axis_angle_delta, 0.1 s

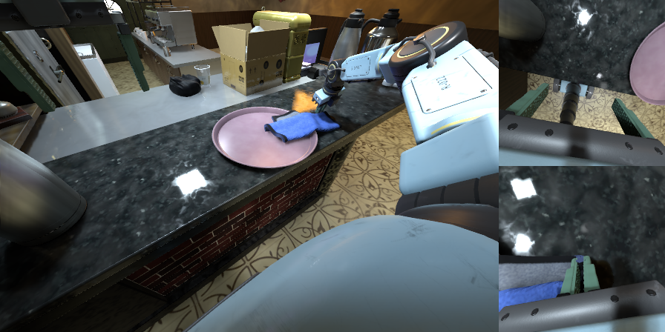R 495 -719 1028, 32 -26 -91, -15 -96 22, 8. L 422 -11 1298, 0 0 -100, 0 -100 0, 110. Camera 87 -47 1397, 58 -40 -71, -57 -82 0

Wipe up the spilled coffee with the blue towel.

right position: 0.0 0.0 0.0; rotation: -0.81 -0.03 -0.59 0.2; gripper: 0.6
left position: 0.0 0.0 0.0
